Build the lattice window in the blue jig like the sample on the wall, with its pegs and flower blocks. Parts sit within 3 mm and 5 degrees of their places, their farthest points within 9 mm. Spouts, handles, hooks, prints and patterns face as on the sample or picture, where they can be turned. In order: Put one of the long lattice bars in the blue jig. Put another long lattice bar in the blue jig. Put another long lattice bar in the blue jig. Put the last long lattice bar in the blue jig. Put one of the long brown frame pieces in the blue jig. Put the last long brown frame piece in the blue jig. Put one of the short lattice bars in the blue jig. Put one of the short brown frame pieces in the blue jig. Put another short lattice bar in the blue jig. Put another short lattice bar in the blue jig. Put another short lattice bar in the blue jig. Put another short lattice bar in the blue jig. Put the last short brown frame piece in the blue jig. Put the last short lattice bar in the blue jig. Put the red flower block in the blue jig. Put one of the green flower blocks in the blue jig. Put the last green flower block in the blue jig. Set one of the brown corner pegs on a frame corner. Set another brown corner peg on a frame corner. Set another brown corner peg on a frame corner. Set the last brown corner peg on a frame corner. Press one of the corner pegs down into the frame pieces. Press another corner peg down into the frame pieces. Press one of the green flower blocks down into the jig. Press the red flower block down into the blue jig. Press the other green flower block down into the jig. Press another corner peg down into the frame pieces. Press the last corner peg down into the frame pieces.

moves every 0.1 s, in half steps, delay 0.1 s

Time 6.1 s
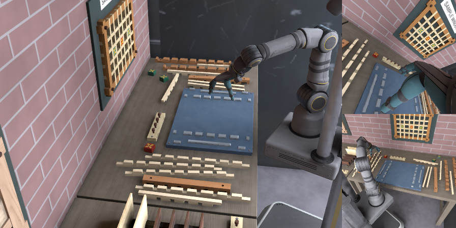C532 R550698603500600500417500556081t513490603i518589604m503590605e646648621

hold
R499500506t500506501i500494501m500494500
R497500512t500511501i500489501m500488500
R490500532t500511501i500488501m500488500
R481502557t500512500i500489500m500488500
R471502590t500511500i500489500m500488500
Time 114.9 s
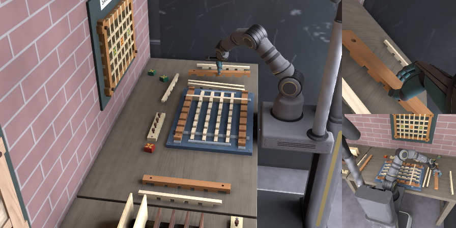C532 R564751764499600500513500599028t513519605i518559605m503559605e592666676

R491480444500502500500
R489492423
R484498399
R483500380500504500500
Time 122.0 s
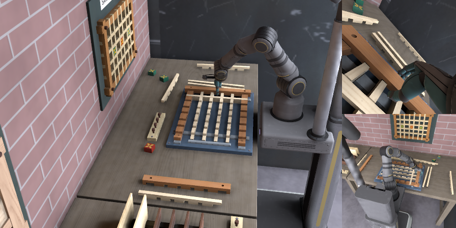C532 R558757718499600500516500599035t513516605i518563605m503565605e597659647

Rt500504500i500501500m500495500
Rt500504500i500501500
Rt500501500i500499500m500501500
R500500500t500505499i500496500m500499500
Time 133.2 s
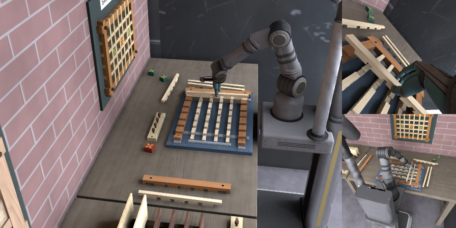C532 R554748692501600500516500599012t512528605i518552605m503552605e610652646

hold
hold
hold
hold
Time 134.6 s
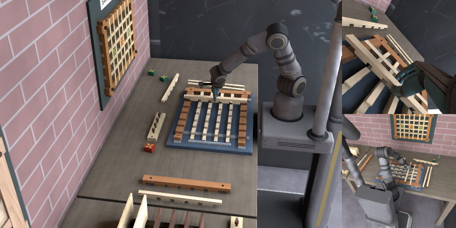C532 R552752690499600500516500599012t512528605i518552605m503552605e607654643

R500512500
hold
hold
hold
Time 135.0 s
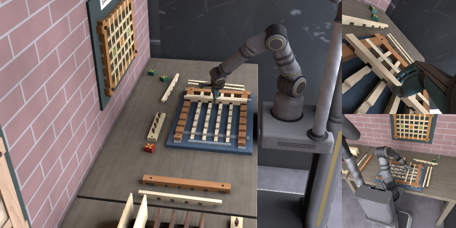C532 R552753690499600500516500599012t512528605i518552605m503552605e606654642

hold
R502500500t502510497i500493498m500497499
Rt503521492i499486495m501493498
R504500501t505532484i499479490m501489495
Rt505532483i499478490m501488495
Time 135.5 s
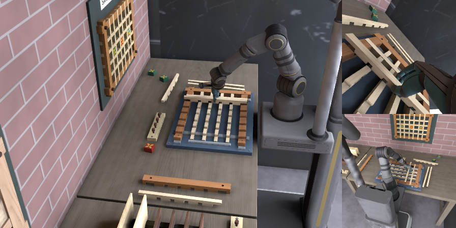C532 R553753689499600500516500599009t513529604i517551605m504552605e606654642

R502504500
R502508500t504531483
R500514500i500478490
R502518500
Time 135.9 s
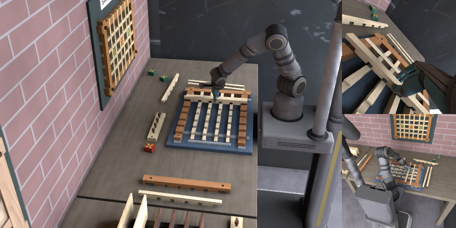C532 R553754689499600500516500599008t513530604i517551605m504551605e606654642

R502520500
R502522500
R502522500
R502522500
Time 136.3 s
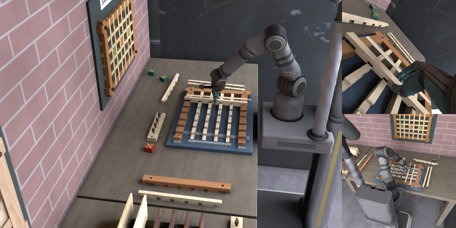C532 R553755689499600500516500599008t513530604i517551605m504551605e605655641

R502524500
R502526500
R500528500
R498520500
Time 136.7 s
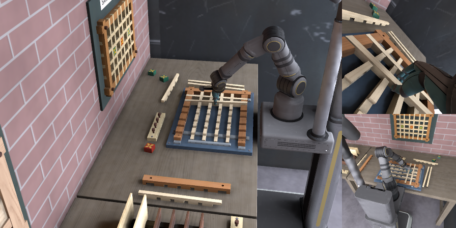C532 R553758689499600500516500599008t513530604i516551605m504551605e603656640

hold
hold
R500512500
R502512500
R504512501
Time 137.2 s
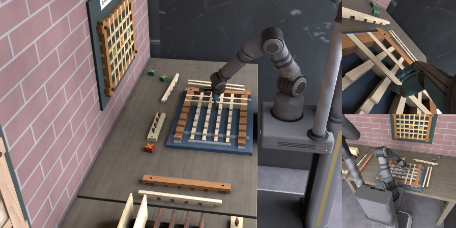C532 R553759689499600500516500599008t512530604i516551605m504551605e602657640

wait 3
R502508500t502516494i500488496m500494498
R502506500t499500500i500499500m500499500
Rt500499500i500501500m500501500
R502504499t500499500i500502500m500502500
Rt500499500i500502500m500502500
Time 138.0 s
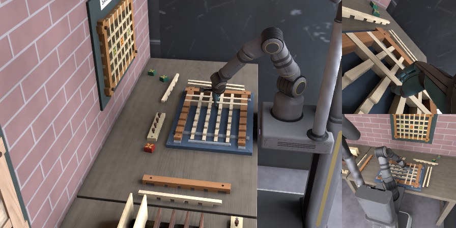C532 R553760689499600500516500599012t512528604i516552605m504552605e602657640

Rt500498500i500503500m500503500
Rt500497500i500504500m500504500
R498498501i500502500m500502500
R500490502t500497500
R500480502i501499500m499499500
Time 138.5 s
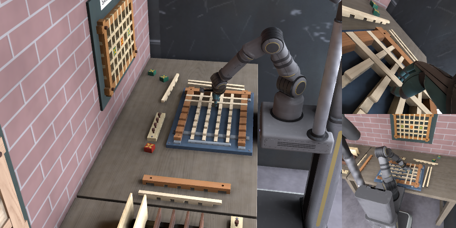C532 R554760689499600500516500599019t512525604i516556605m504556605e602657640

R501464504
R502450509t500501500i501498500m499498500
R503454530t501505499i501497499m500498499
R505466555500502500500t500501500i500499500m500499500
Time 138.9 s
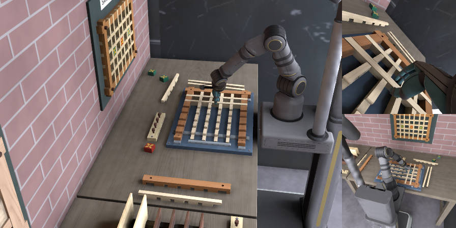C532 R554755690499600500516500599019t512524604i517555605m503555605e606655642

R508482584500504500500
R509492610500506500500
R513498627500506500500
R515502636500506498500
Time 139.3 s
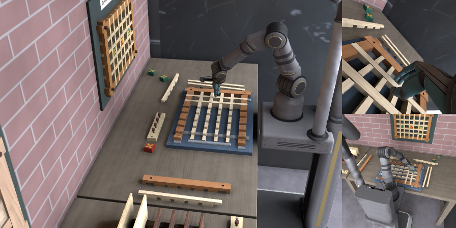C532 R554750701499600500518500598017t513525604i517554605m503554605e606654646

R514504640500506498500
R514506642500506498500
R514518642500506500500
R515530638500506500500
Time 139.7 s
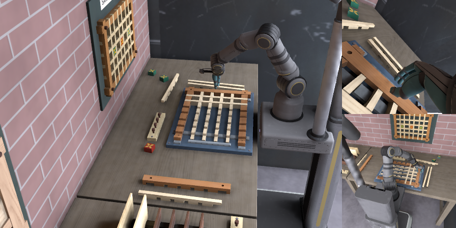C532 R556751725500600499521501598017t512525604i517554605m503554605e596659654

R514536625
R512534608500504500500
R509524579
R506514549
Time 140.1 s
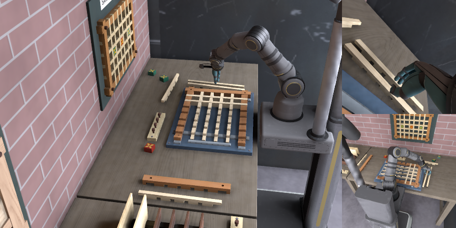C532 R558756744500600499524501597017t512525604i517554605m503554605e589665665

R504506526
hold
hold
hold
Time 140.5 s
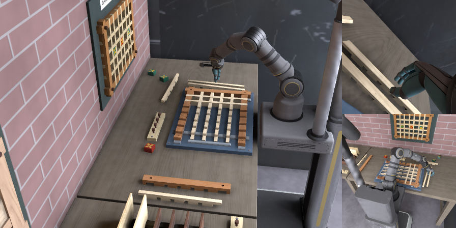C532 R559757749500600499525501597017t512525604i517554605m503554605e589666667

hold
R498510500502500500500
R496520499
R496530499
R496534499t500502500i500497500m500497500
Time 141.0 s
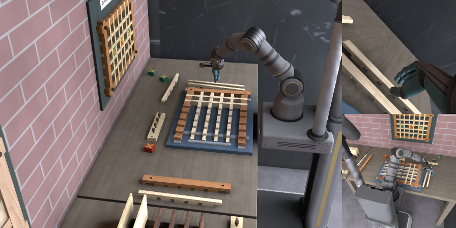C532 R558758749500600500524500597017t512525604i517554605m503554605e587668667

R498528500t500504500i500495500m500495500
R498520500i500495500m500495500
R500512500t500504500i500494500m500494500
R500506500500502500500t500502499i500498499m500499499
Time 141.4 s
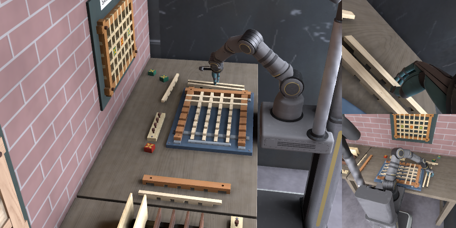C532 R558762749500600500524500597012t512526605i517551606m503551606e586670667

Ri500499499m500500499
hold
hold
R500502500
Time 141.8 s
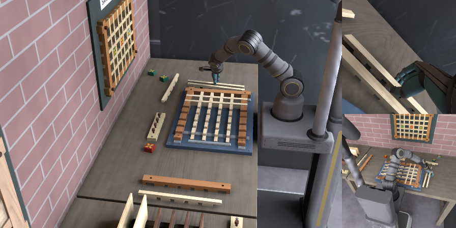C532 R558763749500600500525500597012t512526604i517551605m503551605e585670667

R500500500
R500492500
R500480500
R500454500
R500432500
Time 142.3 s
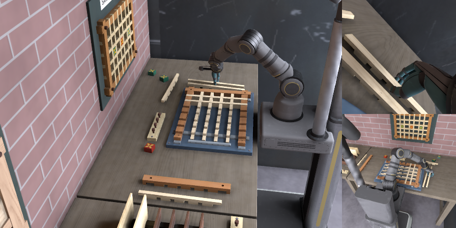C532 R558760749500600500525500597012t512526604i517551605m503551605e587668667

R500418498
R500420494
R497440479500498500500
R495464462
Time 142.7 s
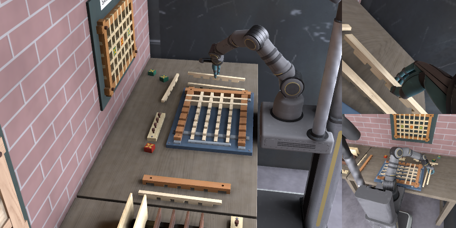C532 R558748748500600500525500597012t512526604i517551605m503551605e592663665

R493484436e527474466
R489496413500498500500e530472456
R487500387500496500500
R485502370
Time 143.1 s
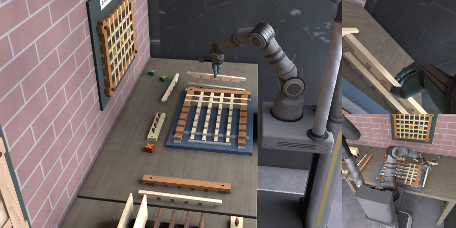C532 R557746736500600500524500597012t512526604i517551605m503551605e597658658

R484502360500494500500
R483502355
R483502353499494498500
R485502354
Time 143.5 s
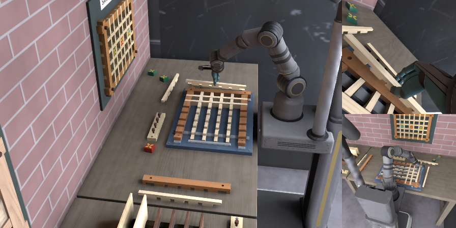C532 R554746713499600501521499598012t512526604i517551605m503551605e604654650

R485502354499494498500
R485502356
R485502364500496500500
R486504377500496500500
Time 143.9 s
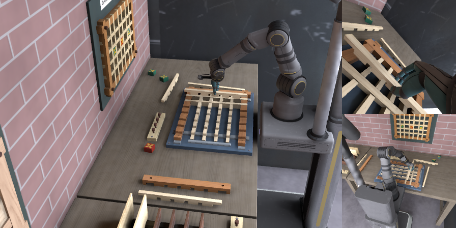C532 R552746693500600501519499598012t512526604i517551605m503551605e609652647

R489514398
R493524422
R494526449498498500500
R497522470
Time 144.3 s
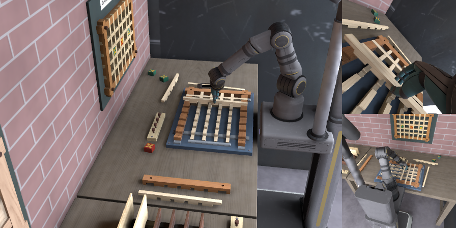C532 R551749676500600501517499599012t512526604i517551605m503551605e610653642

hold
hold
hold
hold
hold
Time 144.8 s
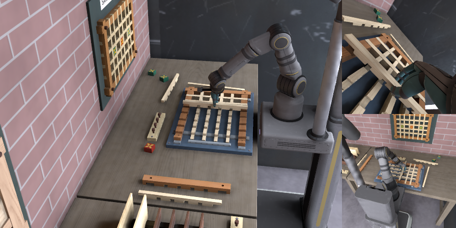C532 R551750674500600500517500599012t512526604i517551605m503551605e609653641

R498502501
R495504503
R495506503499498498500
R495506503
R496506501
R498506501
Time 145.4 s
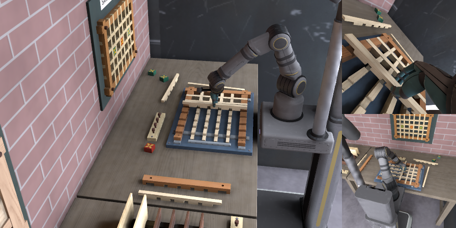C532 R550751675501600500516500599012t512526604i517551605m503551605e608654641

R498508500
R500510500
R500510500
R500508500
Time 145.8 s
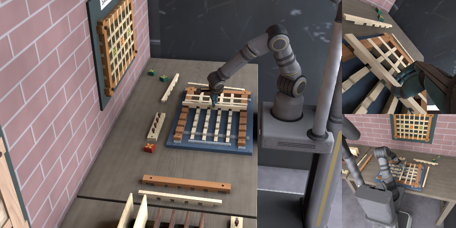C532 R550752675501600500516500599012t512526604i517551605m503551605e607654640

hold
hold
hold
R502502500t501505499i500497499
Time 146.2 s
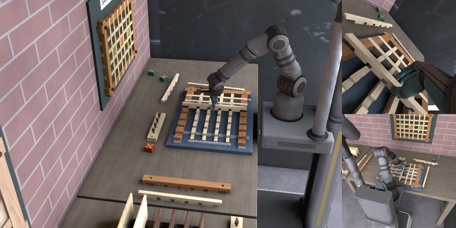C532 R550753675501600500516500599012t512526604i517551605m503551605e607655640

Rt502515495i500491497m500495498
Rt504526489i499483493m500491496
R502502500t505532484i499479490m501489495
R502504500i499479490m501489495
R502508500i500479490m501489495
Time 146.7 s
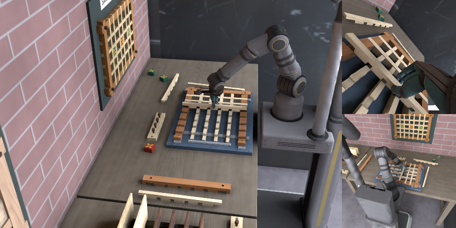C532 R550753675501600500516500599009t513529604i517550605m503550605e607654640

R502514500
R502516500
R502520500
R500520500
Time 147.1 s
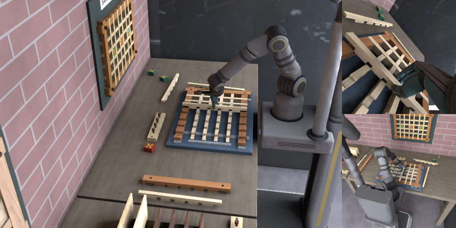C532 R550754674501600500516500599008t513529604i517550605m504550605e606655639

R500522502
R500522502
R501524502
R501526502
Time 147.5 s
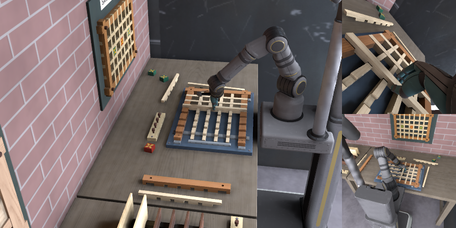C532 R550756674501600500516500599008t513529604i517550605m504550605e605656639

R500528502
R498522501
R498516501
R498510501
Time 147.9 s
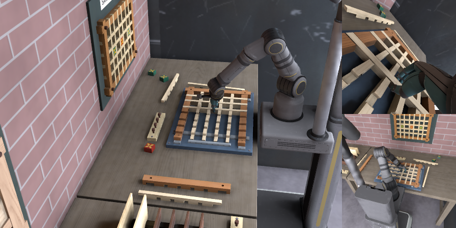C532 R550759674501600500516500599008t513529604i517550605m504550605e603657637

R500510502500500500500
R502510500
R504510501
Rt503531484
hold
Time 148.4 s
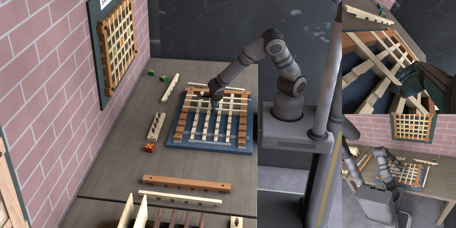C532 R551759674501600500515500599008t513529604i517549605m504550605e603657637

hold
hold
hold
R502508500t501517494i500489496m500495498
R502506500t499500500i500499500m500499500
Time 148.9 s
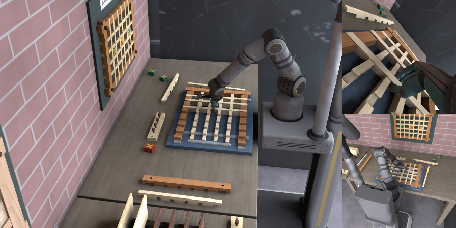C532 R551759674501600500515500599008t513529604i517550605m504550605e603657637

Rt500499500i500501500m500501500
Rt500499500i500502500m500502500
R500500502t500499500i500502500m500502500
Rt500498500i500503500m500503500
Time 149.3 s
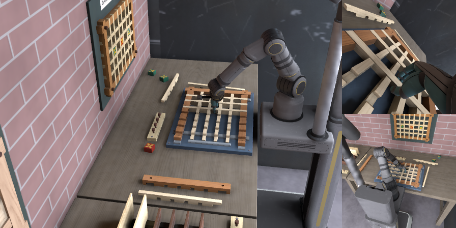C532 R551760674501600500516500599013t513526604i517552605m504552605e603657637

Rt500497499i500503500m500503500
R500498500t500497499i500502500
R500490500
R500480500t500499500
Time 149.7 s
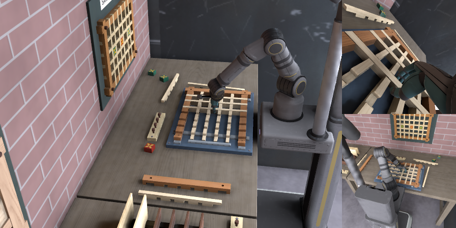C532 R551759674501600500516500599019t513523603i517555605m504555605e603657638

R500462506t500500501i500501500m500501500
R500448515t500500501
R505454538500502500500i501501500
R508468566500504500500
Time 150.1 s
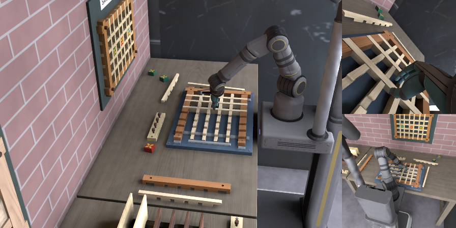C532 R551752676501600500516500599020t513523604i517555605m504556605e607654641

R512486600500506500500
R514494625500506500500
R516498640500506500500m499500500
R518500647502508500500
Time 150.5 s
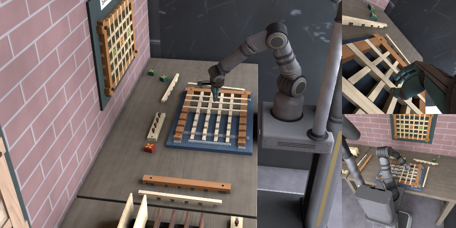C532 R552751691501600499519500598020t513523604i518556605m504556605e607653644

R520502649502508500500
R520504649501508502500
R520516649501508502500
R518526647502508500500
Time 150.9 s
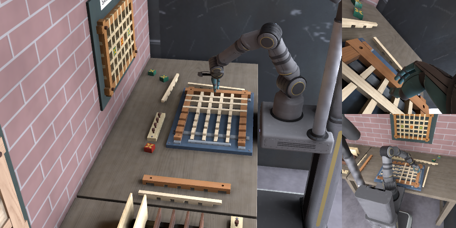C532 R555751717500600500523500597020t513523604i518556605m503556605e599657651

R517534636
R515534619500506500500
R513526588
R509516556
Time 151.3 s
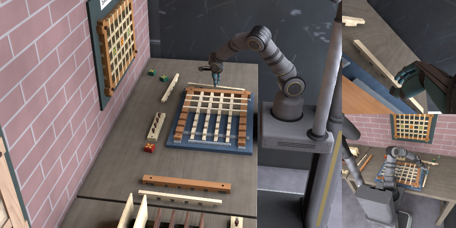C532 R557756737501600499527500596020t513523604i518556605m503556605e591663660

R503508528
R501502513
hold
hold
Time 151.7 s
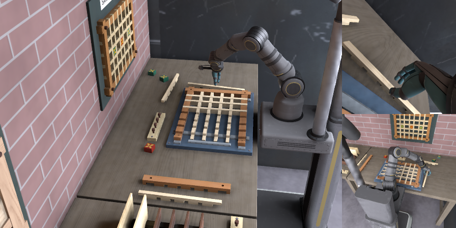C532 R558757740501600500527500596020t513523604i518556605m503556605e590664662

hold
R498512500
R499524498501502502500
R499534498
R499536498t500503500i500498500m500498500
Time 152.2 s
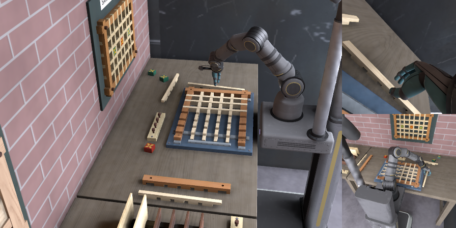C532 R558758740500600500527500596020t513523604i518556605m503556605e589665662

R500530500t500505500i500496500m500495500
R500522500i500496500
Rt500504500i500495500m500495500
Ri500495500
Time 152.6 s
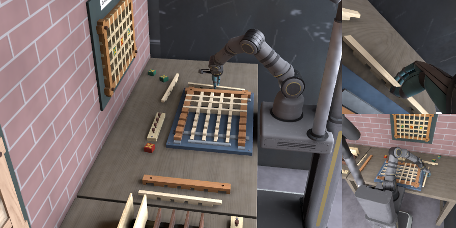C532 R558763740499600500528500596013t513526605i518552605m503552605e586667662

Rt500501500i499500500m501500500
Rt500502499i500500499
hold
Rt500504499i500499500m500498500
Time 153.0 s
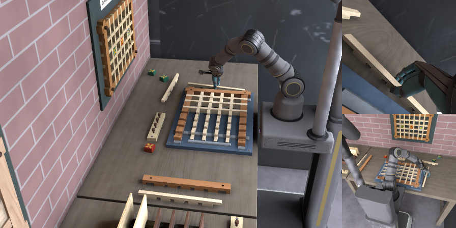C532 R558763740499600500528500596013t513526605i518552605m504552605e586667662

Ri500498500
R500492502
R500478502m500498499
R500452500
R500428500
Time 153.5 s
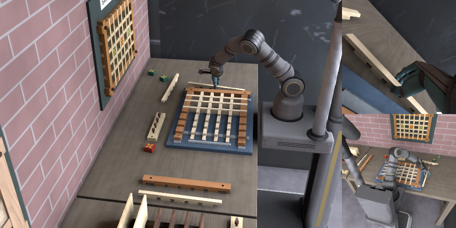C532 R558761740499600500528500596012t513527605i518551605m504551606e588666662

R499418496
R498420491
R496442474500498500500
R494466457
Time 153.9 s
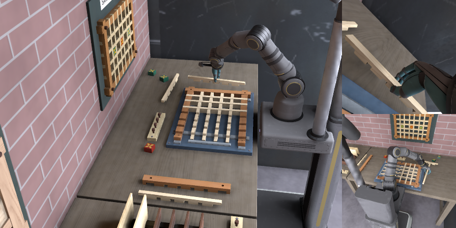C532 R557749739499600500528500596012t513527605i518551605m504551605e595660660

R491486428500496500500
R487496404
R485500379500496498500
R483500364499494498500
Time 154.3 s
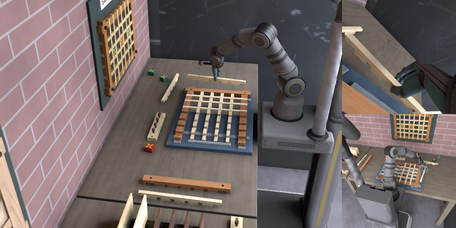C532 R556746728499600501526500597012t513527605i518551605m504551605e600656654

R481502355498494500500
R480502351498494500500
R481502349500494500500
R481500349500494500500
